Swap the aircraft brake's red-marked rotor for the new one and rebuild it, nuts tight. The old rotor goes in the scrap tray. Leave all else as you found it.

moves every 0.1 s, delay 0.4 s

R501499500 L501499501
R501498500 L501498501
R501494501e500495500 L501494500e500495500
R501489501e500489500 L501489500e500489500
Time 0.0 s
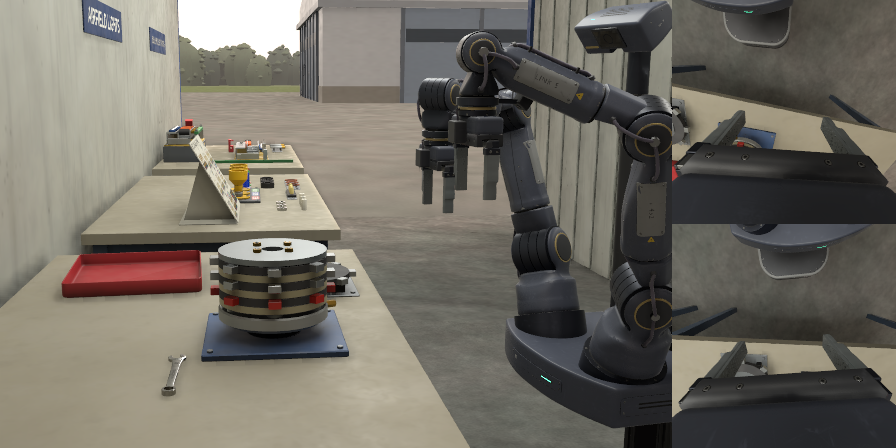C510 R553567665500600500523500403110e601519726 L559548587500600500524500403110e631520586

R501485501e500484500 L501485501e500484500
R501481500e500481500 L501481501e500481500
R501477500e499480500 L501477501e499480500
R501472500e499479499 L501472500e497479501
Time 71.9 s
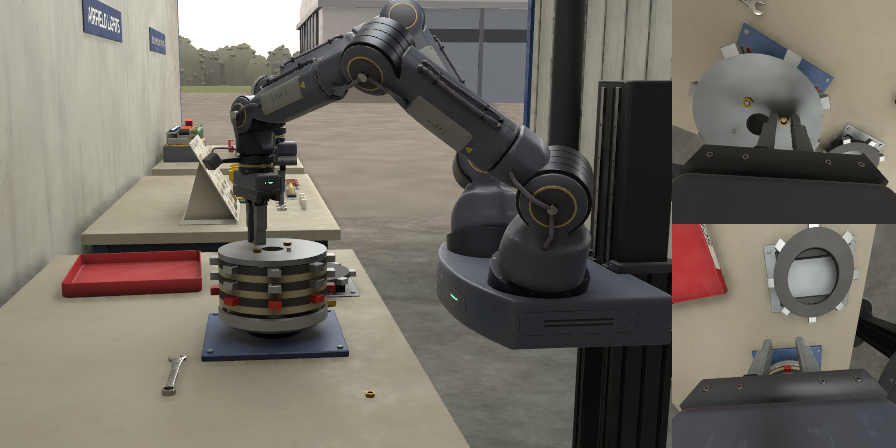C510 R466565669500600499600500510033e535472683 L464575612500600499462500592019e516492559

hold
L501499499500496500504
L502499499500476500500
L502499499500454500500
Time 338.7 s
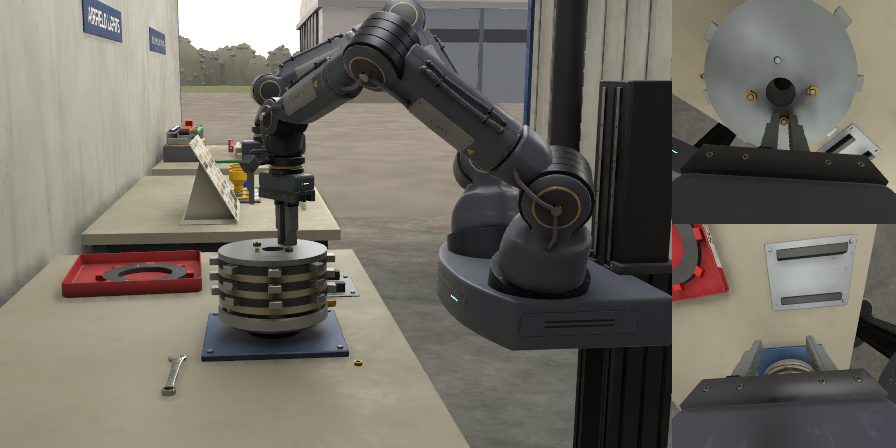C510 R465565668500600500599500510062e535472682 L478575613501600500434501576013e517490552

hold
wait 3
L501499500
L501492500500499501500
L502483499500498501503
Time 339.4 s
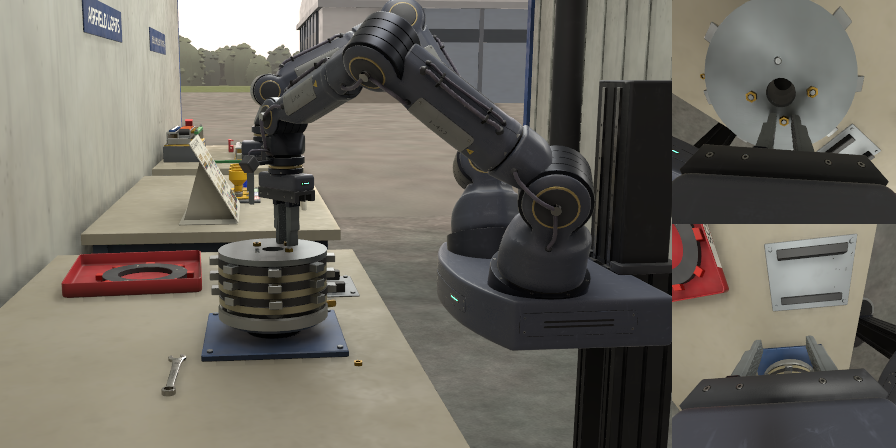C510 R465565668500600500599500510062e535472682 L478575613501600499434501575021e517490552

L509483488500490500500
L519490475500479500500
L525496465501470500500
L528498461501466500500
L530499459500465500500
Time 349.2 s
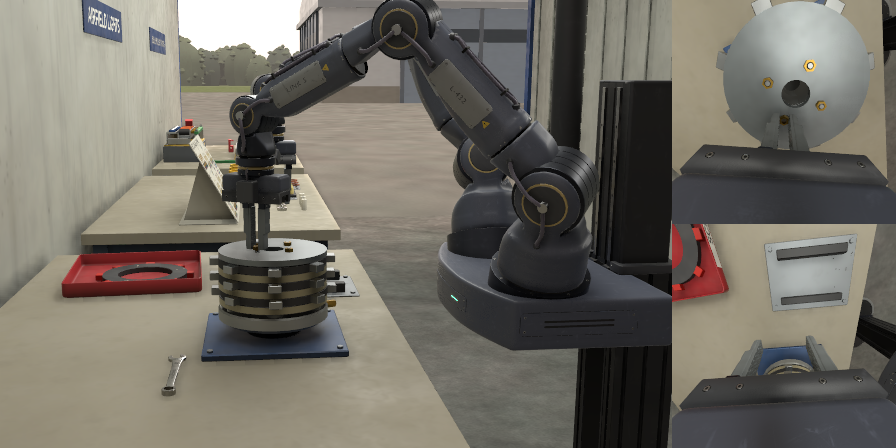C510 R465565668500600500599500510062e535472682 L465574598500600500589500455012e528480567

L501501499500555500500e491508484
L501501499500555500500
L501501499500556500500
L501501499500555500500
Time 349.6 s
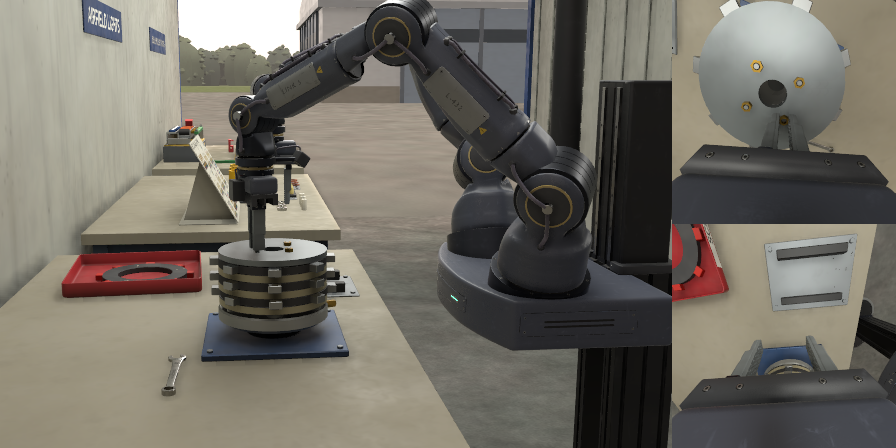C510 R465565668500600500599500510062e535472682 L465574598500600500526500404012e525482560

L501501499500554500500
L501501499500556500500
L501501499500555500500
L501501499500556500500
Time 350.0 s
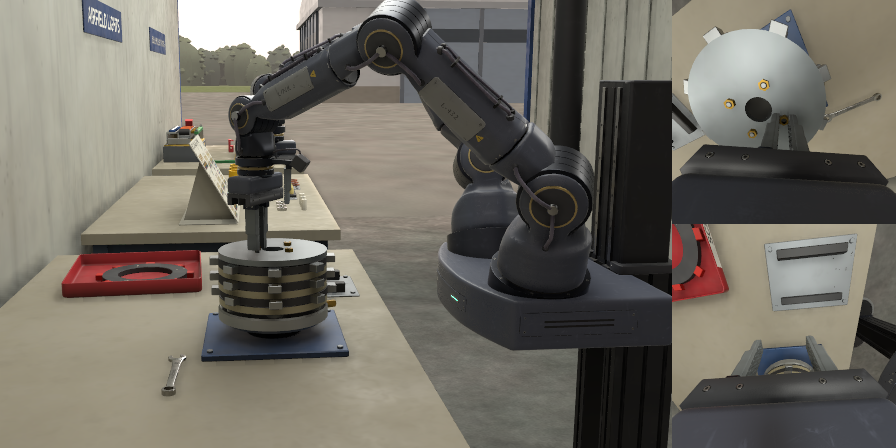C510 R465565668500600500599500510062e535472682 L465574598500600500447500415012e522484554

L501501499500555500500
L501501499500556500500
L501501499500556500500e492513487
L501501499500555500500
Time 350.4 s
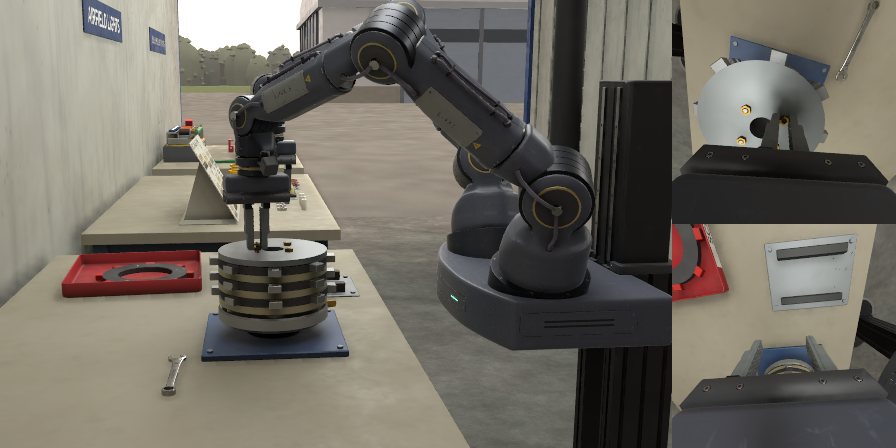C510 R465565668500600500599500510062e535472682 L465574598500600499402500482012e520487549

L501501499500556500500
L501501499501555500500
L501501499501552500500
L501501499500532500500
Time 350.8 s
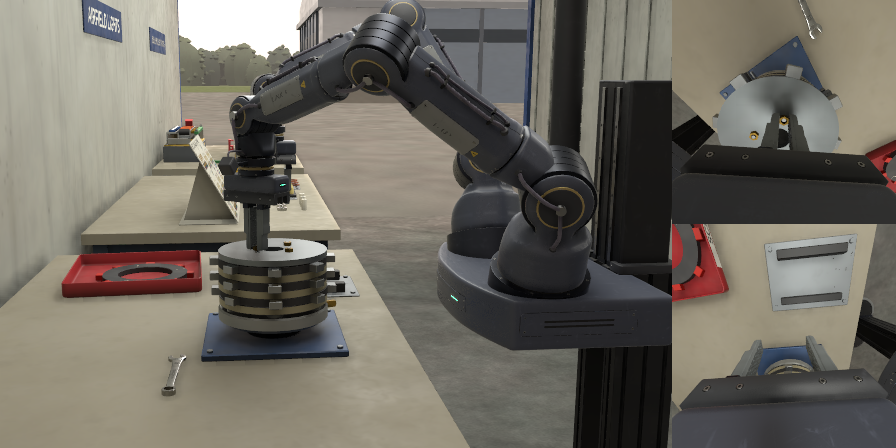C510 R465565668500600500599500510062e535472682 L465574598500600499421500561012e517491544

L501501499500512500500
hold
hold
L501499499
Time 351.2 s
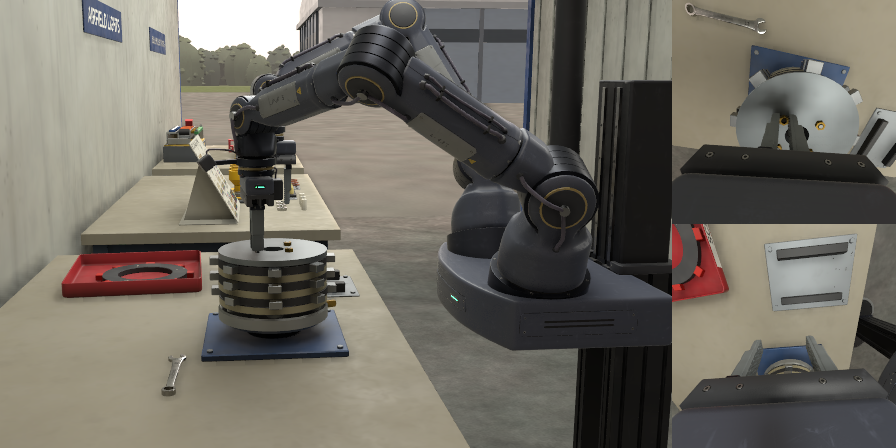C510 R465565668500600500599500510062e535472682 L465574598500600500485500599012e515496540

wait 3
L501499499500500500510
L501499499500500500507
hold
hold
L501500500500498500500
L501500500500481500500
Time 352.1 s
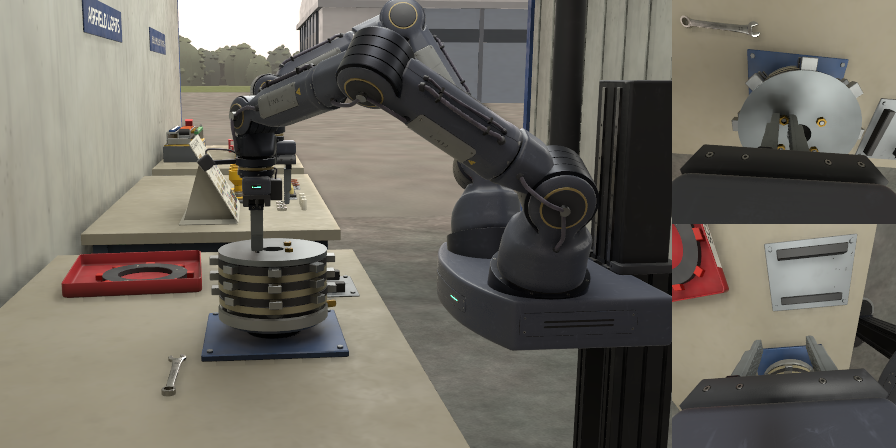C510 R465565668500600500599500510062e535472682 L465574598500600500490500599012e515496540

L501500500500458500500
L501500499500446501500
L501500499500444501500
L501499499500442500500
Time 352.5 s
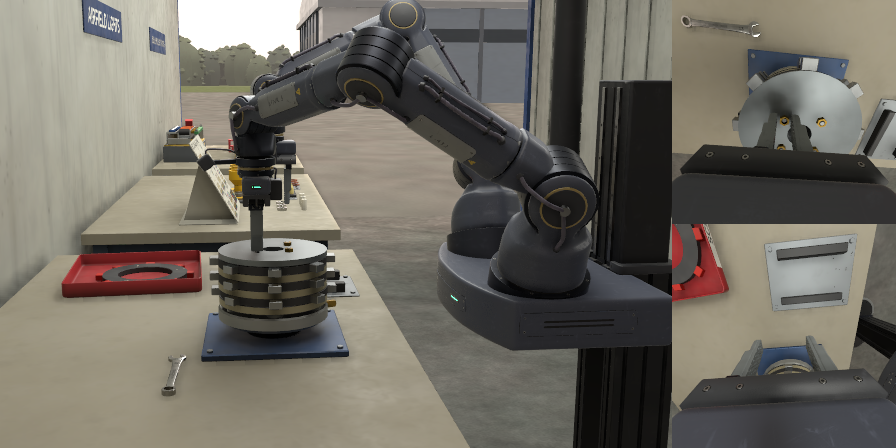C510 R465565668500600500599500510062e535472682 L465574598500600500488500599019e515496540

L501499500500442500500
L501499500500444500500
L501499499500444500500e503495509
L501499499500443500500
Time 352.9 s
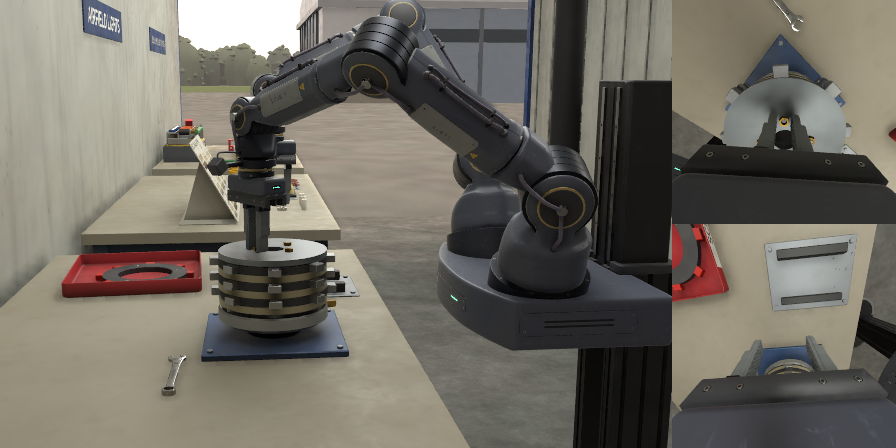C510 R465565668500600500599500510062e535472682 L465575598499600500425500566019e517492544

L501500499500442500500
L502499500500444500500
L502499500500443500500
L501499499500443500500
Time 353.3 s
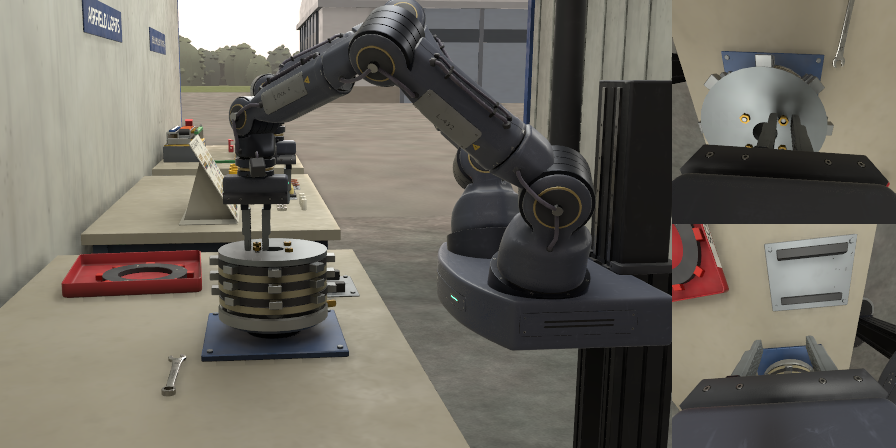C510 R465565668500600500599500510062e535472682 L465575598500600500401500485019e519488548

L501499499500443500500
L501499499500442500500
L501499500500443500500
L501499500500443501500
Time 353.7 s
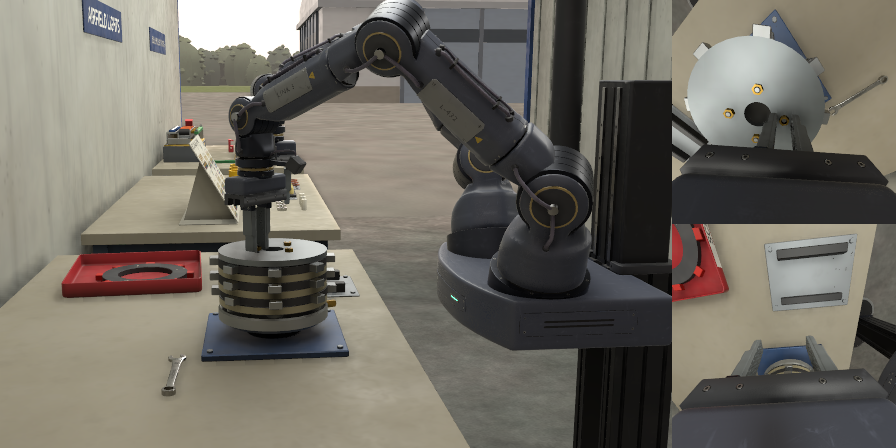C510 R465565668500600500599500510062e535472682 L465575598500600500449500414019e522485554

L502500499500442501500
L502500499500444500500
L501499499500442500500
L500499499500442500500e504499513
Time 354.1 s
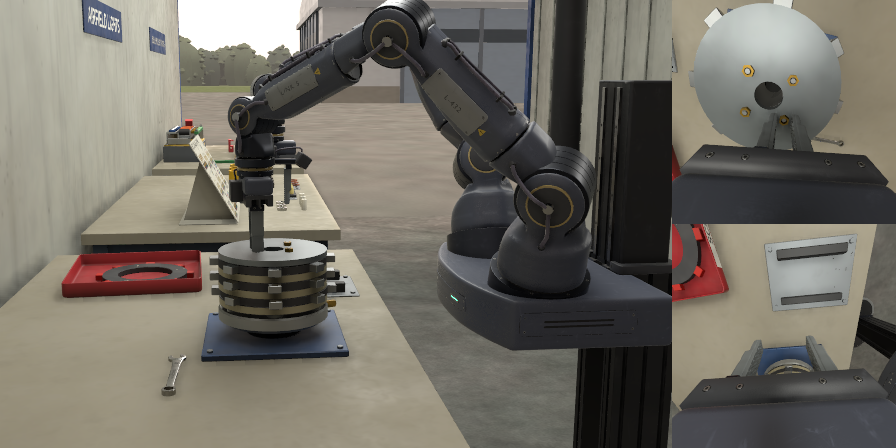C510 R465565668500600500599500510062e535472682 L465574598501600500532500405019e525482560

L501499499500444500500
L501500499500442500500
L502500500500445501490
L501499499500463501500
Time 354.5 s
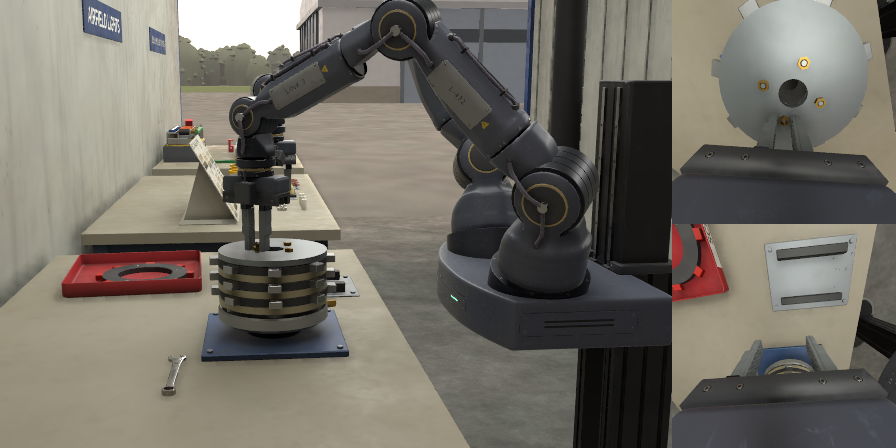C510 R465565668500600500599500510062e535472682 L465575598500600500594500465019e528480568

L501499499500485500500
hold
hold
L501499499500501501495
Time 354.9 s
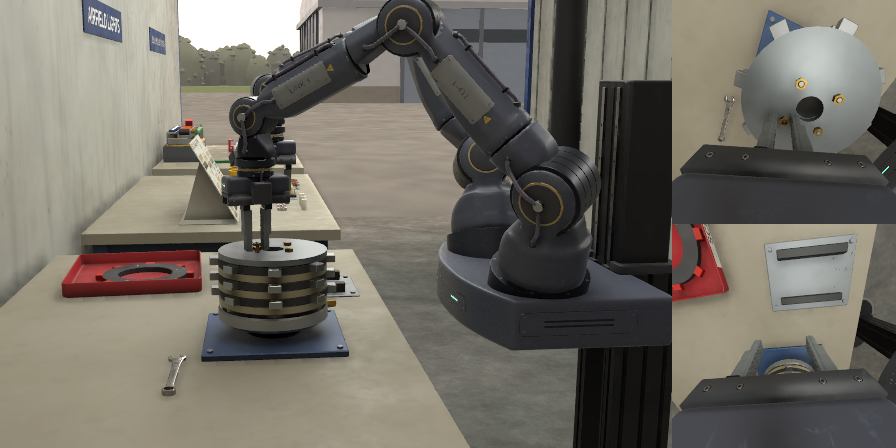C510 R465565668500600500599500510062e535472682 L465575598500600500588500548019e531479574

hold
hold
L501499499500502500504
L501499499500519500500
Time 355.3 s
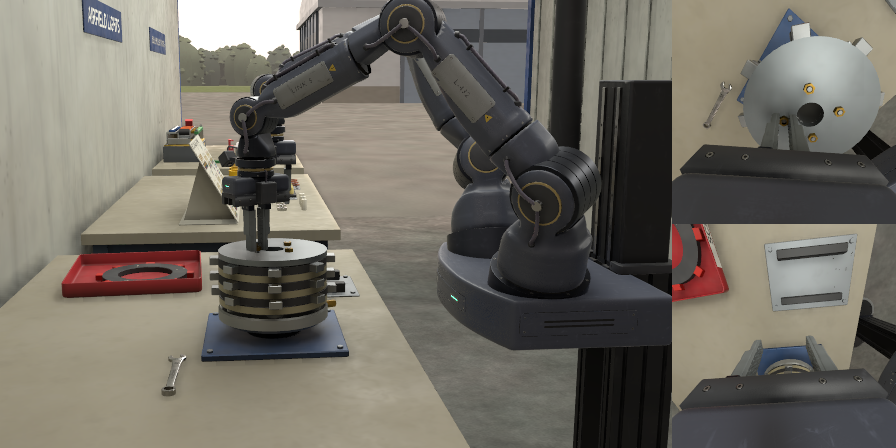C510 R465565668500600500599500510062e535472682 L465575598500600500581500559013e531480575

L501499499500542500500
L501499499500555500500
L501499499500557500500
L501499499500557500500
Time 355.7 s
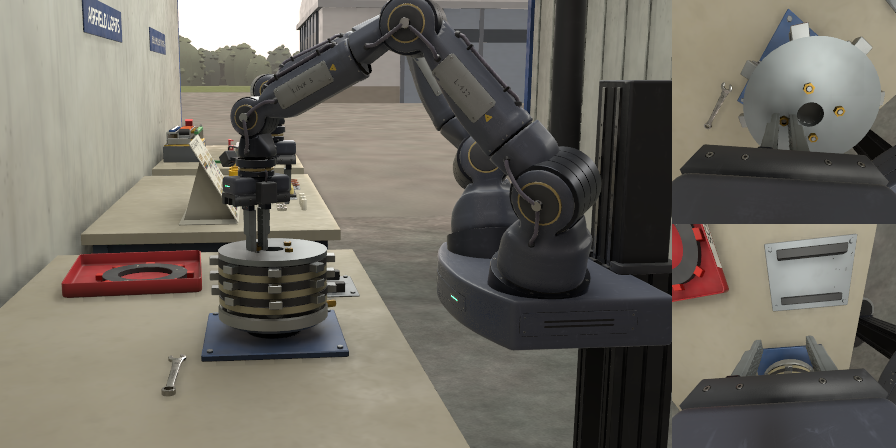C510 R465565668500600500599500510062e535472682 L465575598500600500582500558012e531479575

L501499499500556500500
L501499499500557499500
L501499499500557499500
L501499499500558500500
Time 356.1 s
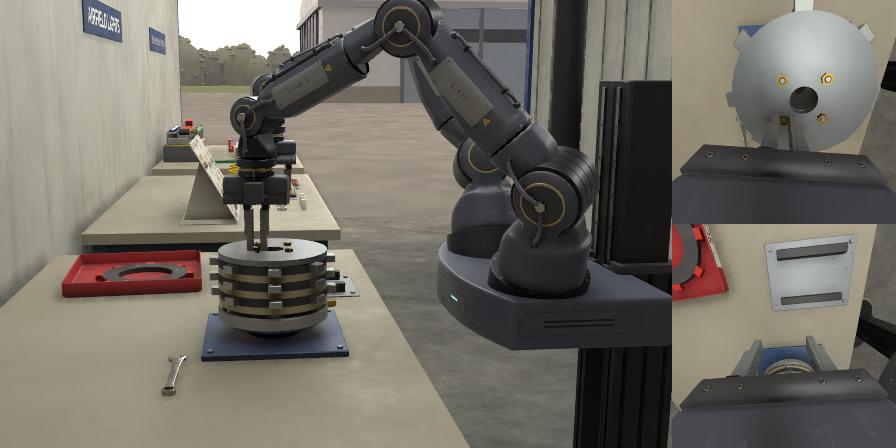C510 R465565668500600500599500510062e535472682 L465575598500600500599500487012e529480569

L501499499501558500500
L501499499501556500500
L501499499500557500500e491509484
L501499499500558500500
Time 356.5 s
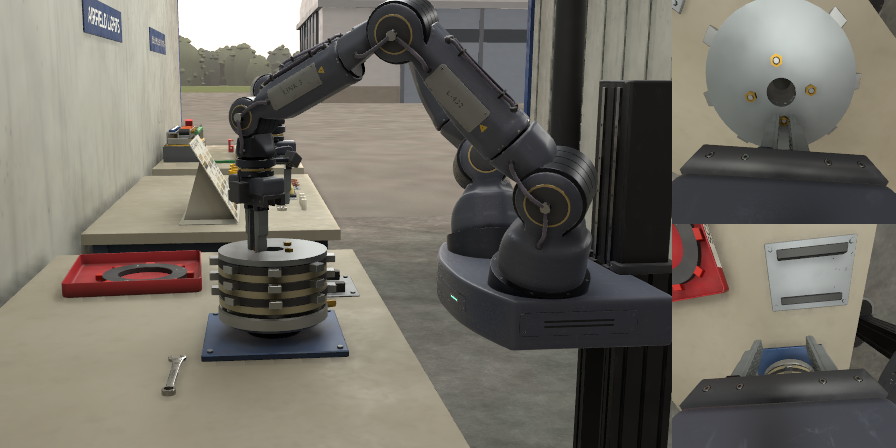C510 R465565668500600500599500510062e535472682 L465575598501600500555499416012e526481562

L501499499500556500500
L501499499500557500500
L501499499500558500500
L501499499500557500500
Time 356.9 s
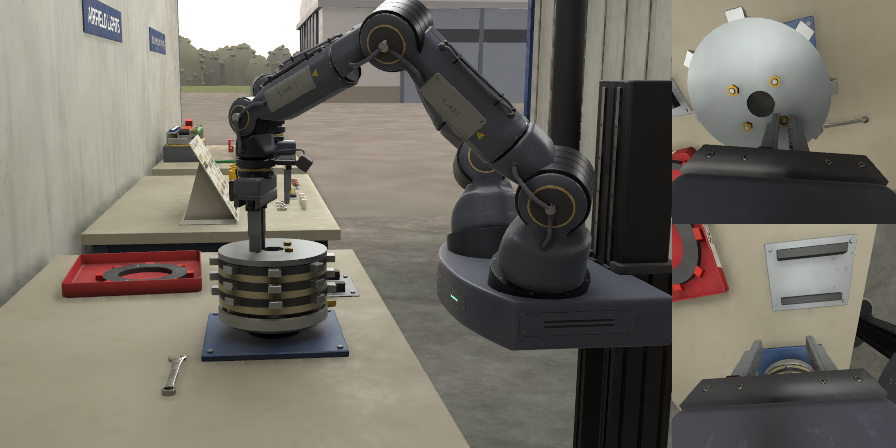C510 R465565668500600500599500510062e535472682 L465575598501600500470500405012e523484555

L501499500500557500500
L501499500500557500500
L501499500501556500500
L501499499501557500500
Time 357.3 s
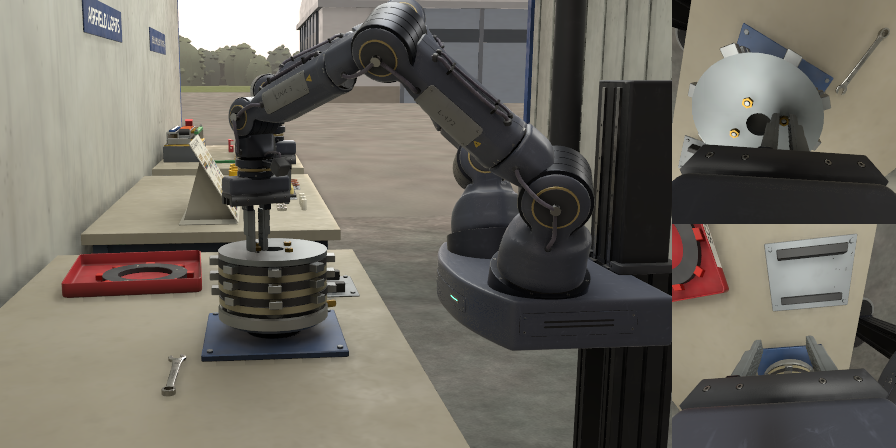C510 R465565668500600500599500510062e535472682 L465575598500600499408500462012e520487550

L501499499500556500500
L501499499500557500500e492513489
L501499499500556500510
L501499499500538500507
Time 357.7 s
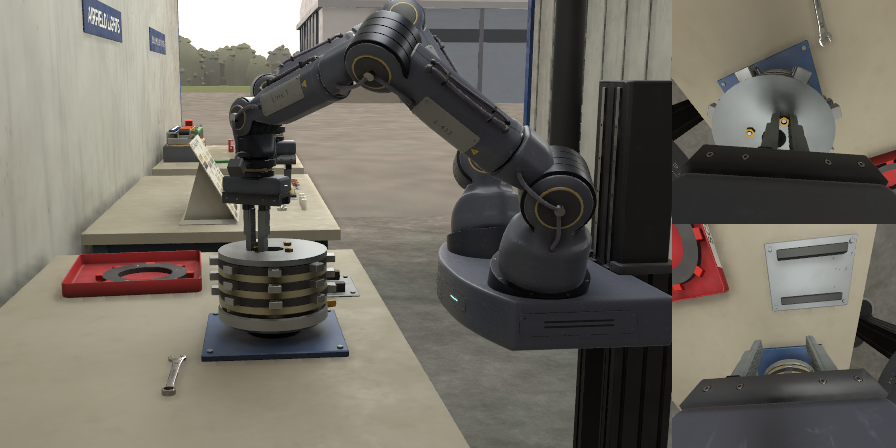C510 R465565668500600500599500510062e535472682 L465575598500600499411500546012e517491545

L501499499500515500500
hold
hold
hold
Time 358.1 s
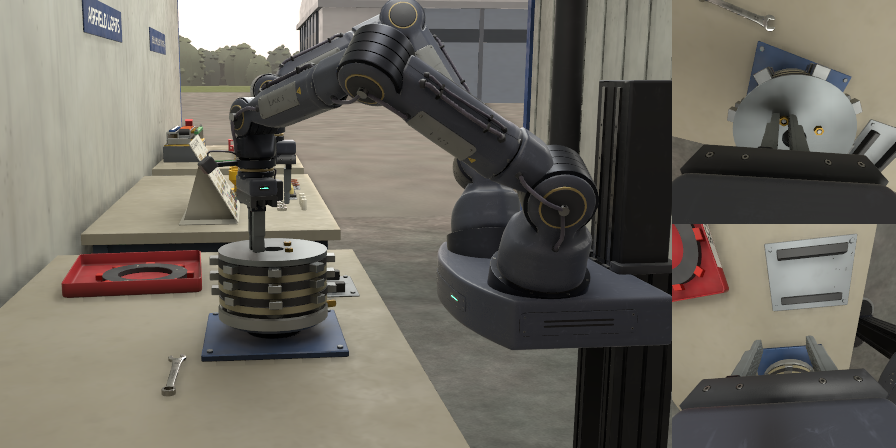C510 R465565668500600500599500510062e535472682 L465575598500600500476500597012e515496541

L501499500500499500500
L501499500500481500500
L502500500500457500500
L502499500500445501500
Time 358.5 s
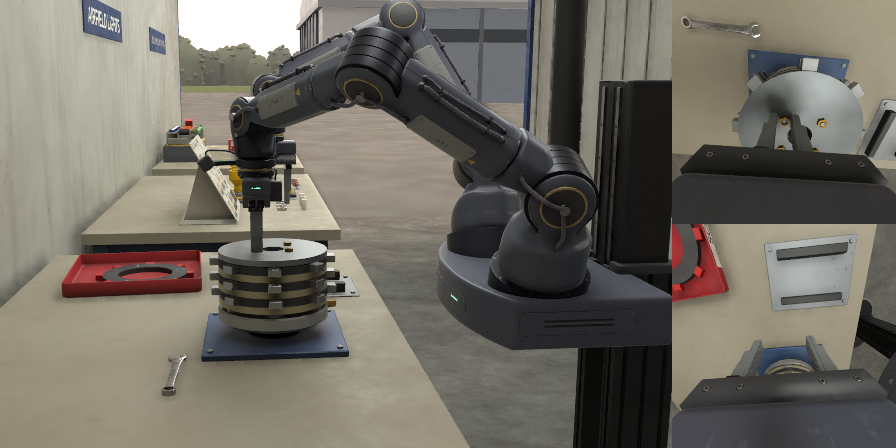C510 R465565668500600500599500510062e535472682 L465575598500600500489500599019e514496540

L501499500500443501500
L501499499501443500500
L501499499501442500500e504494508
L501500499500443500500
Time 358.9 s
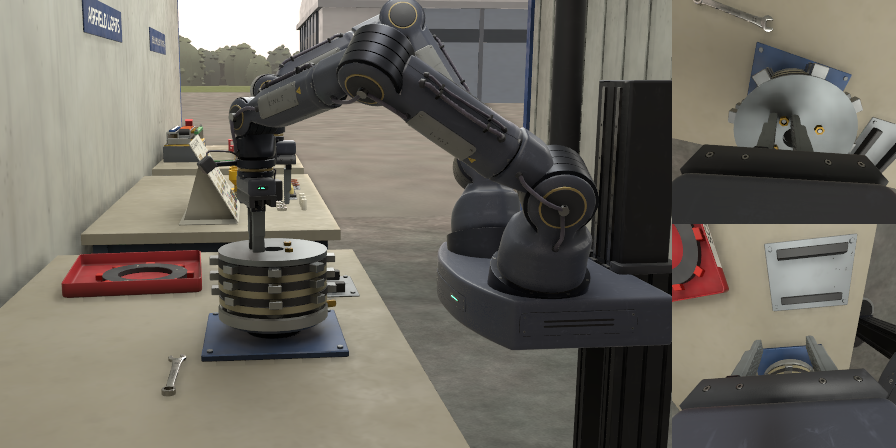C510 R465565668500600500599500510062e535472682 L465575598500600499459501591019e515494542

L501500499500444500500
L501499500500442500500
L501499500500443500500
L501499499500443500500
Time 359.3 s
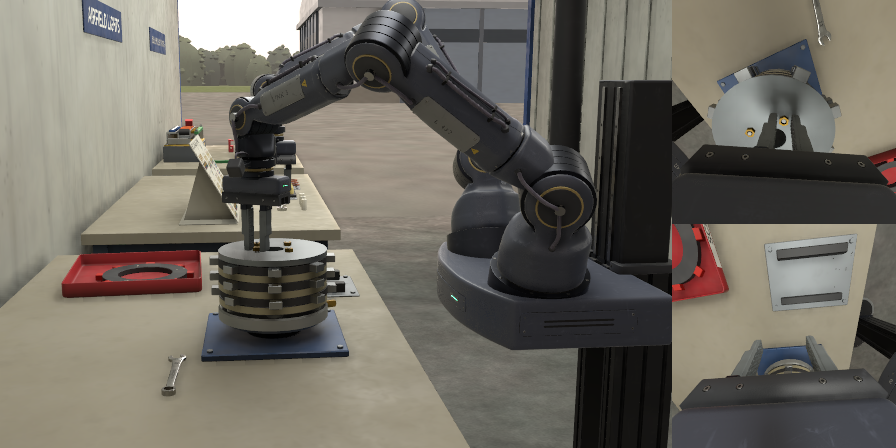C510 R465565668500600500599500510062e535472682 L465575598500600500404500527019e518490546

L502499499500443500500
L502499500500442500500
L501499500500443500500
L501499499500443500500e504496511
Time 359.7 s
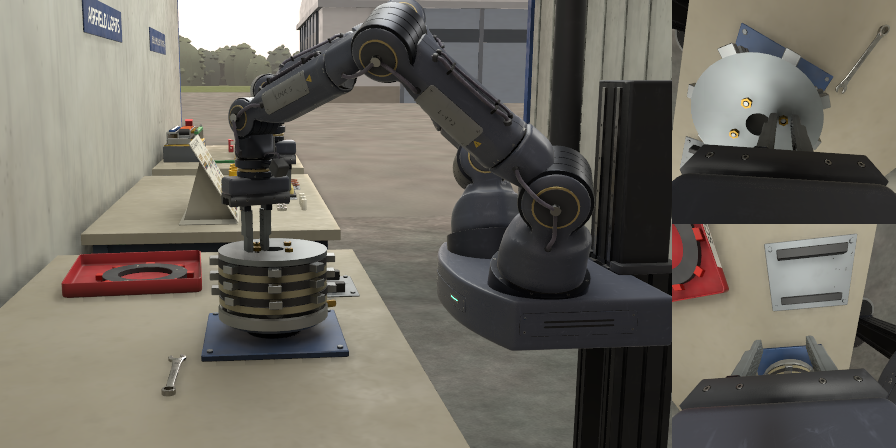C510 R465565668500600500599500510062e535472682 L465575598500600500417500444019e521486551

L501499499500442500500
L501499499500443500500
L501499500500443500500
L501500499500443500500
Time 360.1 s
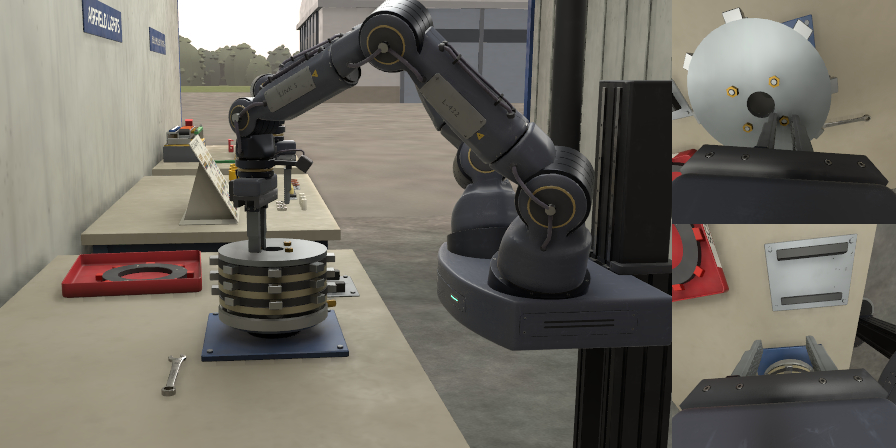C510 R465565668500600500599500510062e535472682 L465575598500600500489500401019e524483557

L501500499500444501500
L502499499500443501500
L502499499500444500500
L501499500500443500500
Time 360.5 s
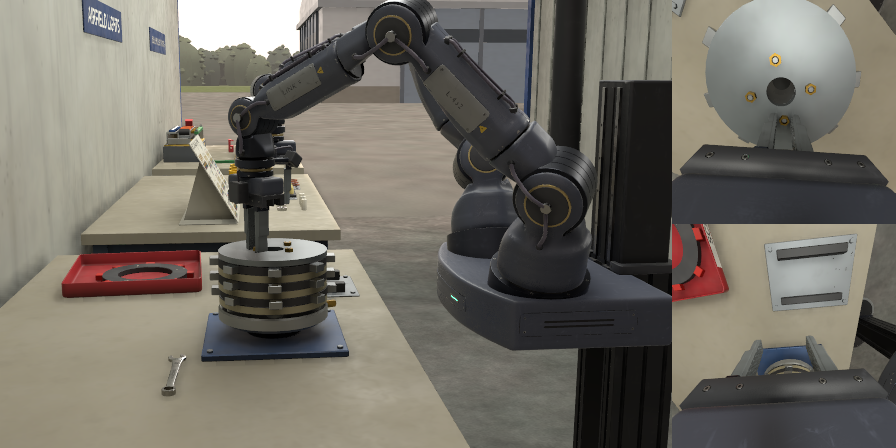C510 R465565668500600500599500510062e535472682 L465575598501600500570500429019e526481563

L500499500500444500490
L501499499500463500500
L501499499500485500500
hold
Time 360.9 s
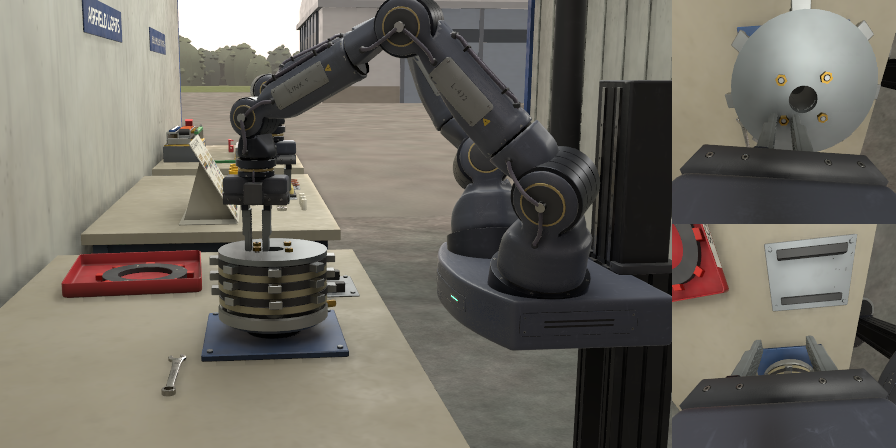C510 R465565668500600500599500510062e535472682 L465575598500600500600500507019e530480570

hold
L501500499500500501495
hold
L501500499500500500500
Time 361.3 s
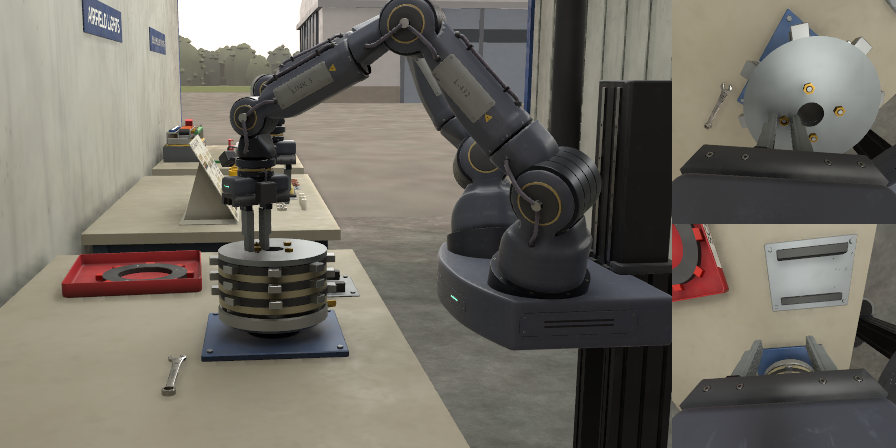C510 R465565668500600500599500510062e535472682 L465575598500600500581500559019e531480576

L501500499500500500504
hold
hold
hold
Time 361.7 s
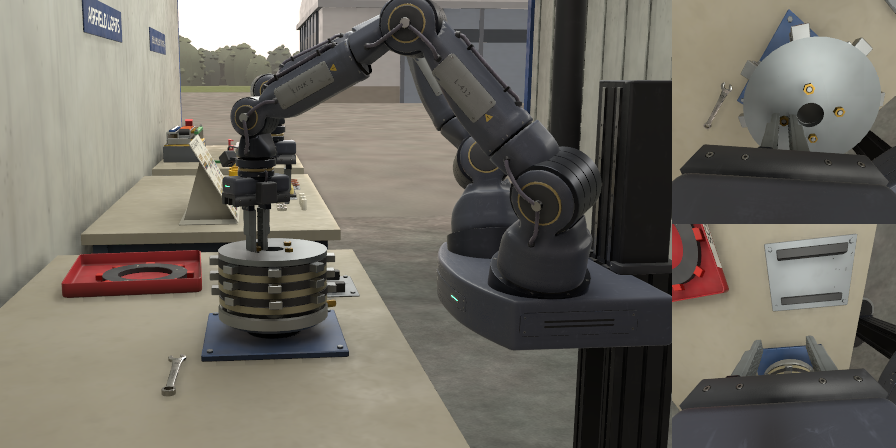C510 R465565668500600500599500510062e535472682 L465575598500600500581500559012e532479576

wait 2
L501500499500524500500
L501500499500549500500e492501481
L501500499500558500500
L501500499500557500500
L501500499500557500500
L501500499500556499500
L501500499500557499500
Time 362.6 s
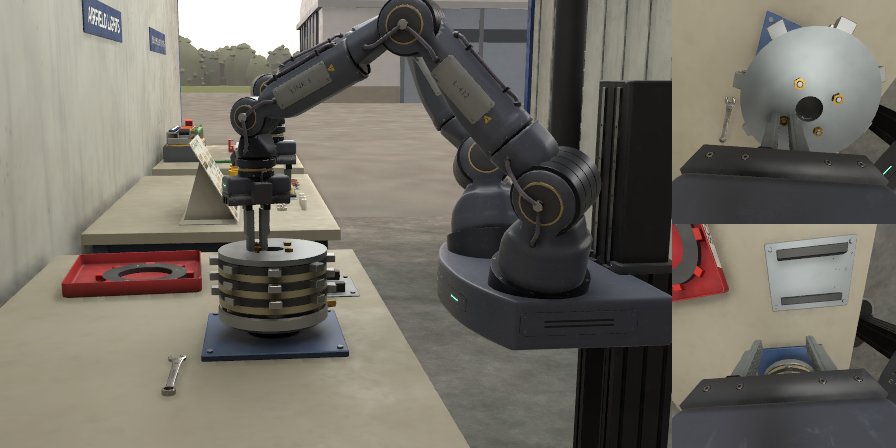C510 R465565668500600500599500510062e535472682 L465575598500600500596500526012e530479572

L501500499501557500500
L500500499501558500500
L500500499500557500500
L500500499500558500500
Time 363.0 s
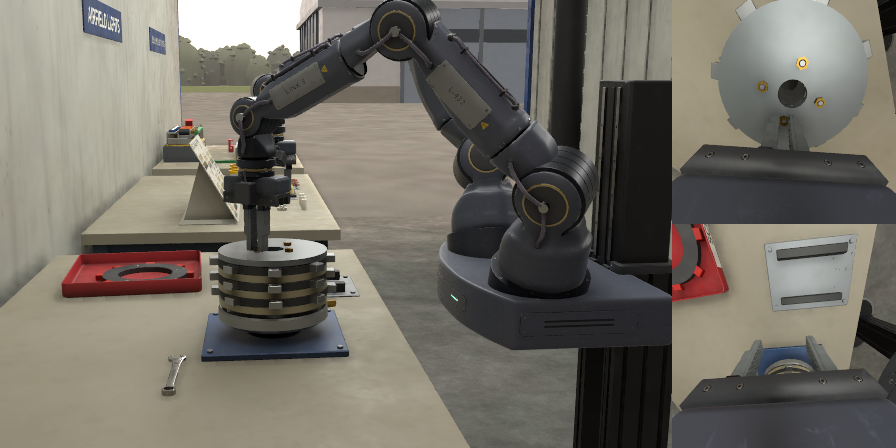C510 R465565668500600500599500510062e535472682 L465575598500600500582500443012e527481565

L500500499500556500500
L500500499500556500500
L500500499501558500500
L500500500501556500500
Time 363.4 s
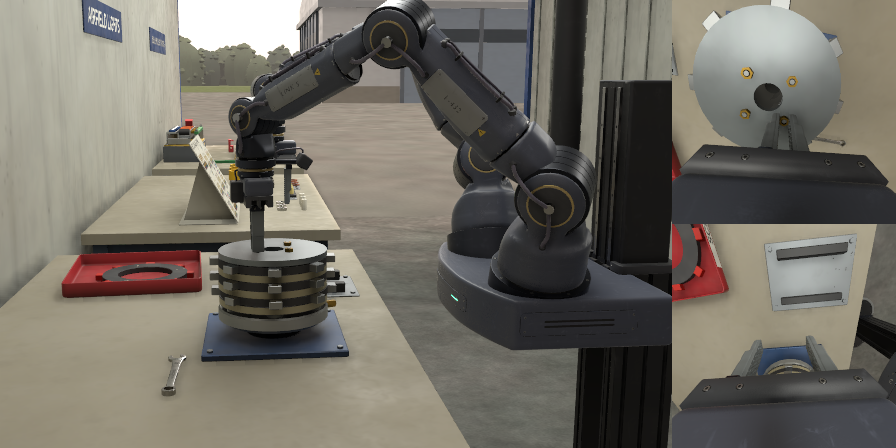C510 R465565668500600500599500510062e535472682 L466575598501600500509500400012e524483558

L500500500500558501500e492510485
L500500500500558501500
L501500500501557500500
L501500500501558500500
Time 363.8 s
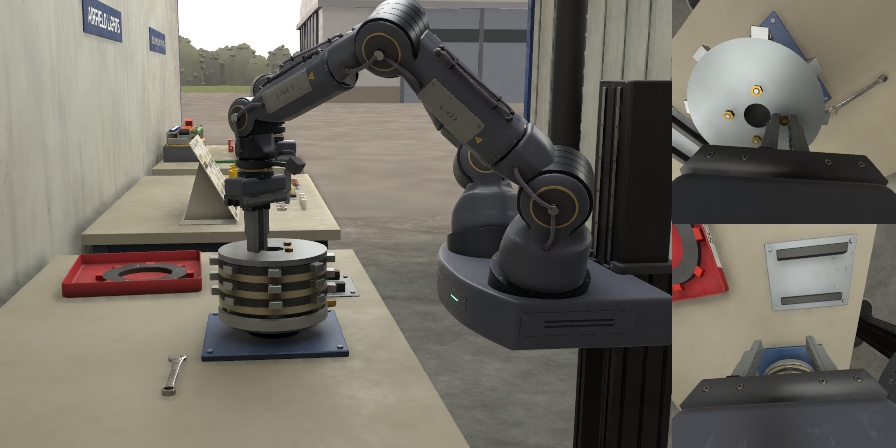C510 R465565668500600500599500510062e535472682 L465575598501600499430500429012e521486553

L501500500500557500500
L501500500500557500500
L501500500501558500500
L501500500501557500500
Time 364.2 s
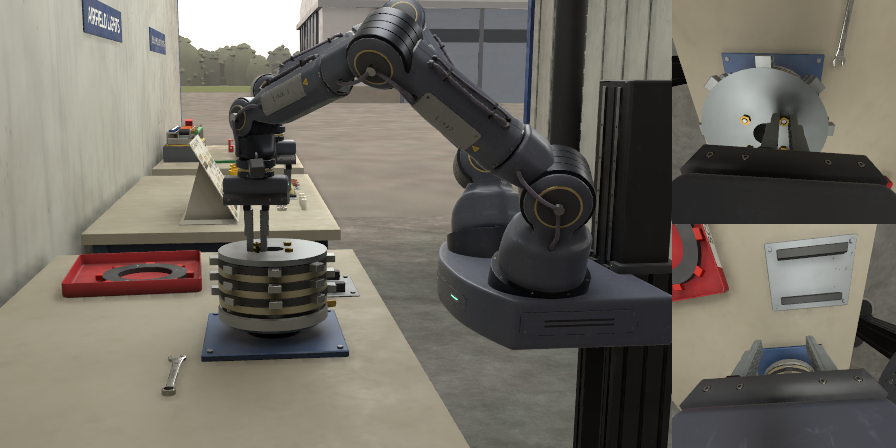C510 R465565668500600500599500510062e535472682 L465575598500600499400500508012e518490547

L501500500500553500510
L501500500500532500507
L501500499500511500500
hold
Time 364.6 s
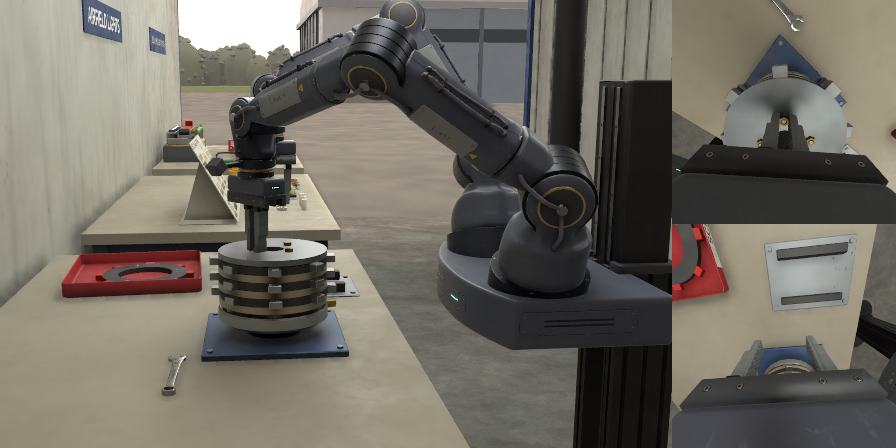C510 R465565668500600500599500510062e535472682 L465575598500600500442500581012e516494542

hold
hold
L502499500501496500500
L502499500501476500500e501499501
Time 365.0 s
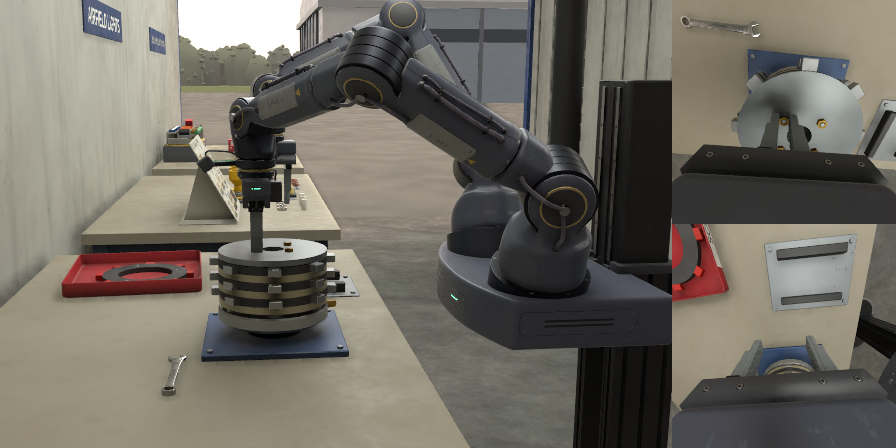C510 R465565668500600500599500510062e535472682 L465575598500600499490501599021e514496541

L501499499500454501500
L501499499500445501500
L501499500500443500500
L501499500500443500500
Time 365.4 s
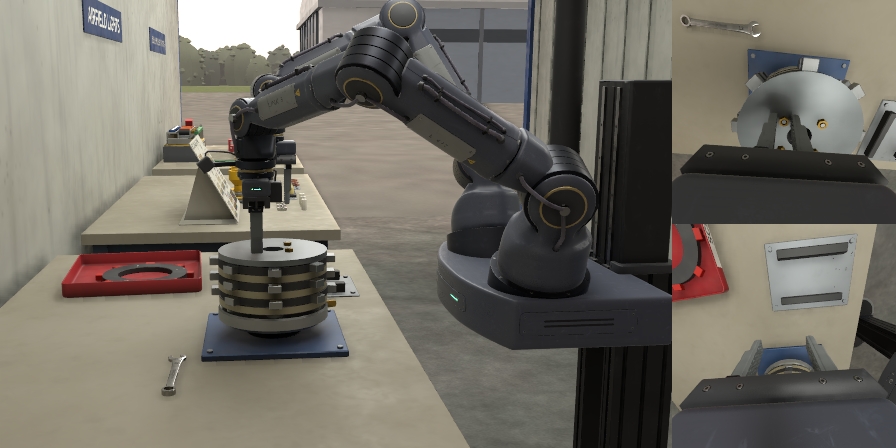C510 R465565668500600500599500510062e535472682 L465575598500600500487500599019e514496540

L501499500500442500500
L501499499500442500500
L501499499500443500500e503495509
L501499499500443500500
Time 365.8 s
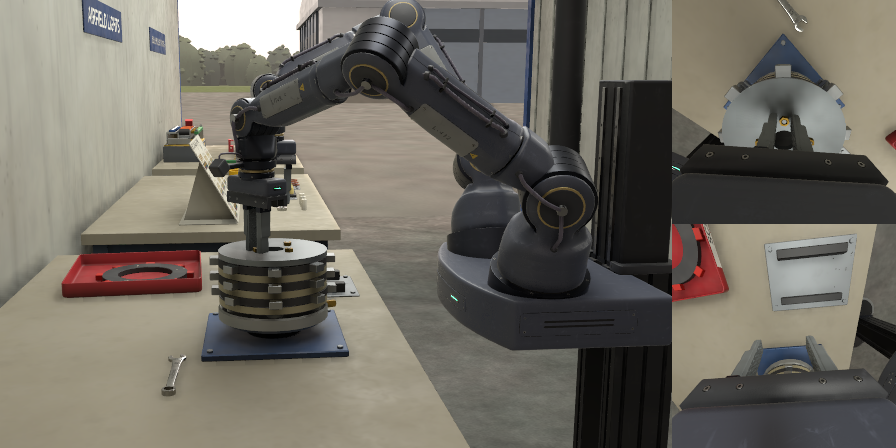C510 R465565668500600500599500510062e535472682 L465575598500600500422500563019e517492544

L501499499500442500500
L501499500500442500500
L502499500500442500500
L501499499500443500500
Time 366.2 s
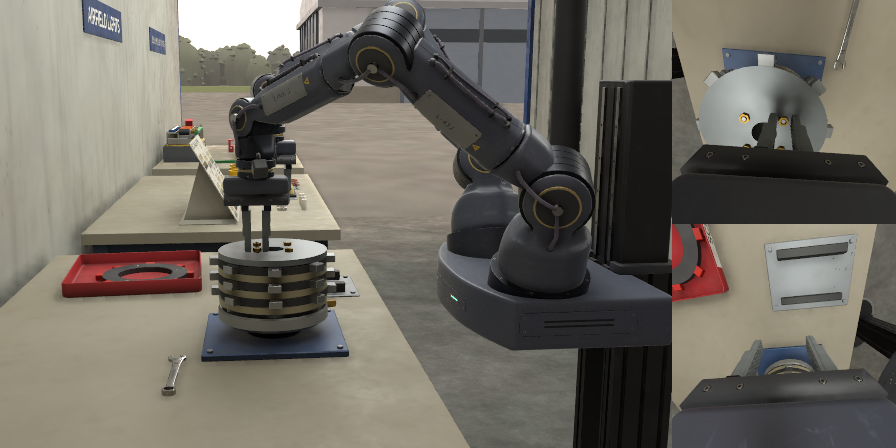C510 R465565668500600500599500510062e535472682 L465575598500600499402500480019e519488548

L501499499500443500500
L501500500500444500500
L502500500500442500500
L502499499500442501500
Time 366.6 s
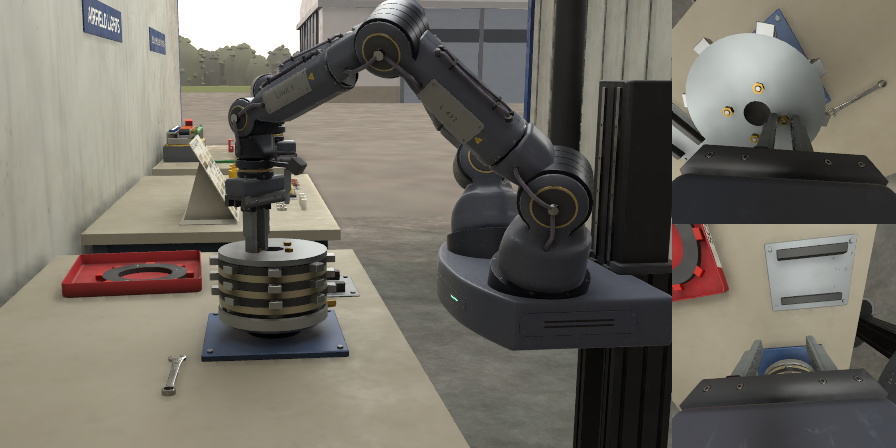C510 R465565668500600500599500510062e535472682 L465575598500600500452500412019e522485554

L501499499500443501500
L501499499500442500500
L501499499500443500500
L501499499500443500500e504499513
